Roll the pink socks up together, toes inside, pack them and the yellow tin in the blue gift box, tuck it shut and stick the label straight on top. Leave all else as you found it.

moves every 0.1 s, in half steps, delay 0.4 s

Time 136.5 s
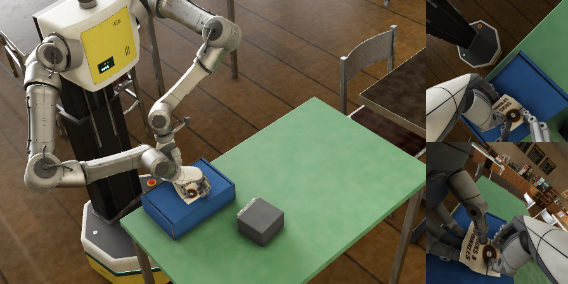C544 R459863565500600500593500537030t515527634i525574635m507573635r489574631e355791528 L448857577538559429537420453025t515469634i525426635m507429635r489431632e491751638

L497498505i500504500
Ri500499500 L494498508
Rt500501500 L490498513
Rm500503501 L487496518i500501500m500501500
L483494521m500501500
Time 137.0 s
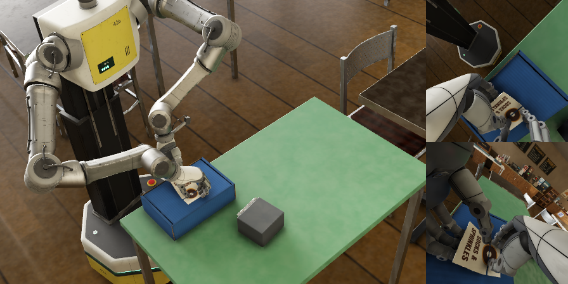C544 R459863565500600500593500537030t515527634i525574635m507573635r489574631e355791528 L449856577538559429537420453028t515471634i525427635m506426635r489427632e491751638

Rt500501500 L483494523
L487496518
hold
hold
Rt500500499
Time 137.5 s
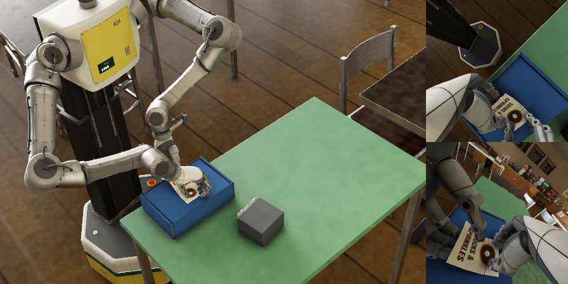C544 R459863566500600500593500537029t515528634i525574635m507574635r489574631e355791528 L445856581538559429537420453028t515471634i525427635m506427635r489427632e491752638

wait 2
Rt500499500
Rt500499501 Lm500501500r500501500
Rm499503501 L491502520t501497500i500504500m500504500r500504500
L478504547i500502500m500501500
L470506568t501492498i500505499m500502499
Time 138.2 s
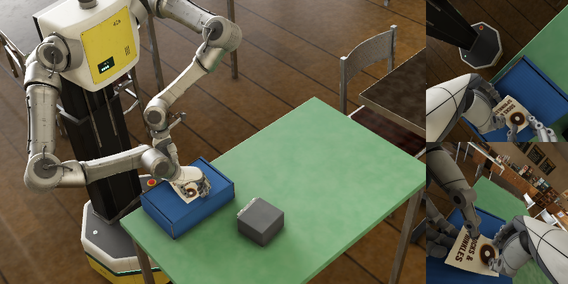C544 R459863566501600500593499537029t515528633i525573635m507573635r489574631e355791528 L445856582538559429537420453028t515471634i525427635m506427635r489427632e491752638

Ri500501500 L468506573t500499500i500502500m500502500
Rm500502501 L470510568502500501500i500501500m500501500r500502500
Rm501502501 L474518561t500498500i500501500m500501500
L486534540502502505500t500501500i500501500m500501500
L497554516503504512500
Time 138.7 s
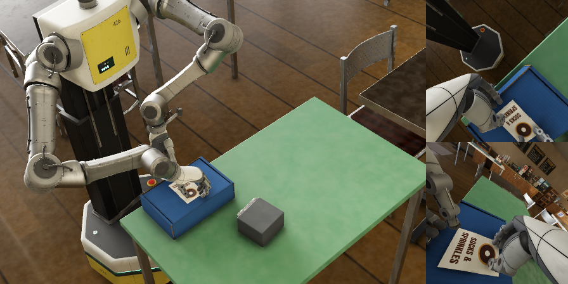C544 R459863566500600500593500537030t515528634i525573635m506574635r489574631e355791528 L439857595537559429537420453019t516466633i525432635m506430635r489431632e493756640

L510564498506506516500t500496499i500503499m500502499
Ri500499500 L516562490506506516500t500500501i500501500m500501500
R497502501t500499500 L516546485504504511500t499500500
R497500501m501502502 L513526486t500496499i499503500m500502500
R496500505e505492498 L510508489t500501500i500499500m500499500
